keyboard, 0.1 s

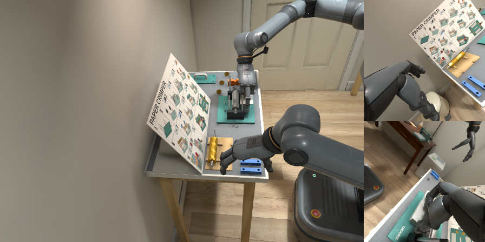R 188 732 880, -3 100 4, -6 3 -100, 54, tips 15 4 125, 24 35 73, 6 113 124, -12 33 68. L 100 611 432, 0 100 0, 96 0 -29, 96, tips 17 13 122, 29 -106 123, 6 -107 125, -18 -107 121. Base. Camera 1609, -9 69 72, 99 14 0

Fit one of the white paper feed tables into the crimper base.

R> f1 x15
